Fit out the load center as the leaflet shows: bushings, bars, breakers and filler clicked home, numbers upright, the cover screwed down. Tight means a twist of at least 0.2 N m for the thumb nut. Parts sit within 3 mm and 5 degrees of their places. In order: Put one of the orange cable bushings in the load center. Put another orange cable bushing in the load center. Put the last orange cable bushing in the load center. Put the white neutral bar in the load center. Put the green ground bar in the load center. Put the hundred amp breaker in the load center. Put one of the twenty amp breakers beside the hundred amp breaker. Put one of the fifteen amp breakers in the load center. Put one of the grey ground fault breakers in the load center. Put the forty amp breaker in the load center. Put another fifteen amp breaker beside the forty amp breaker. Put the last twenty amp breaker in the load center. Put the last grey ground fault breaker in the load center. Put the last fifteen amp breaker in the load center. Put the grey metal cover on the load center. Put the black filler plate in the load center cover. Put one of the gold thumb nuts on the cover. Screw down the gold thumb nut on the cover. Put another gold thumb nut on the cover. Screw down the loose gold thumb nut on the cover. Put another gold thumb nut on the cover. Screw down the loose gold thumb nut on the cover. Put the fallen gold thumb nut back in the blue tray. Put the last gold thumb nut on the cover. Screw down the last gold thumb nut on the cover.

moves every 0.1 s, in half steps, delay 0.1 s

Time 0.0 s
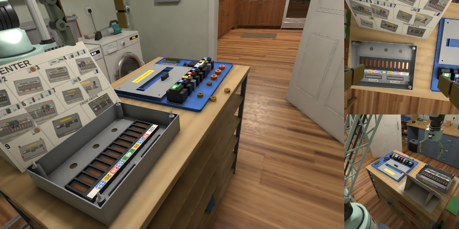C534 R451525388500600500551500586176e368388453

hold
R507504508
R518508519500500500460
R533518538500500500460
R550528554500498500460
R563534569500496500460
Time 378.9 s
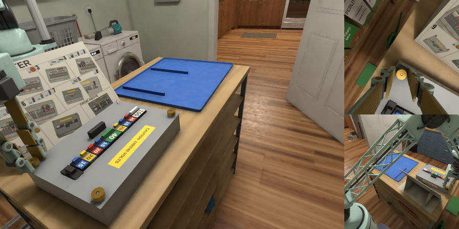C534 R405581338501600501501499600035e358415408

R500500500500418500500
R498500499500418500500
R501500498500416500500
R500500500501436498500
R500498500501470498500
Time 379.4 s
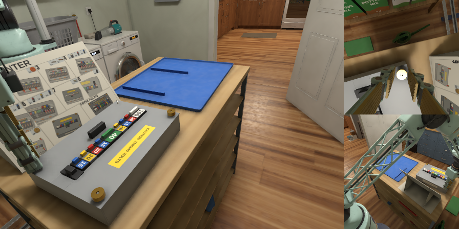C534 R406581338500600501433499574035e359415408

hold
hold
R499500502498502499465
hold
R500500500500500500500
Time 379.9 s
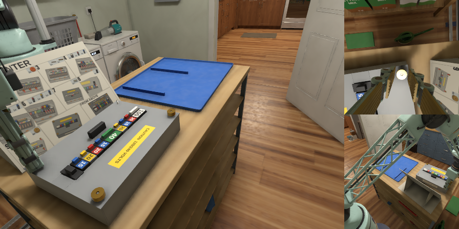C534 R406581338501600501429500570031e358415408

hold
hold
R500500500500522500500
R500500500499554502500
R500500500499578502500
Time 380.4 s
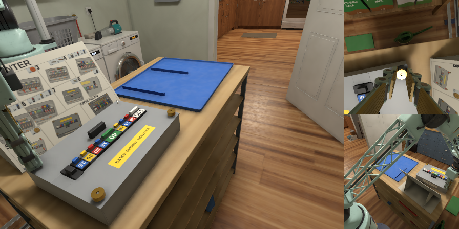C534 R406581338501600501436500577024e358415408

R500500500502586501500
R500500500502586501500
R500500500502586501500
R500500500502586501500
R500500500502586501500
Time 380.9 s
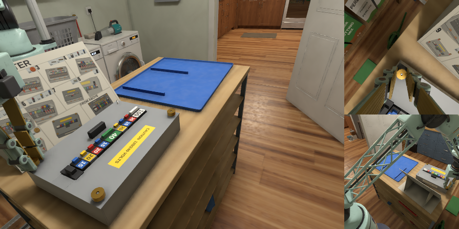C534 R406581338501600500507500600024e358415408

R500500500502584501500
R500500500502586501500
R500500500502586501500
R500500500502586501500
R500500500502586501500
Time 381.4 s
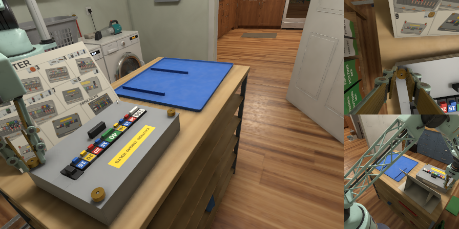C534 R406581338501600500575499567024e358415409

R500500500502586501500
R500500500502586501500
R500500500502586501500
R500500500502586501500
R500500500502586501500
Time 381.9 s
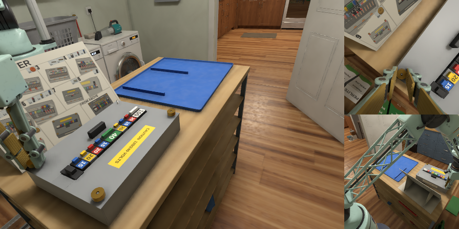C534 R406582338500600500600500496024e359415409

R500500500502580501500
R500500500502568501500
R500500500502560501500
R500500500502556501500
R500500500502556501500
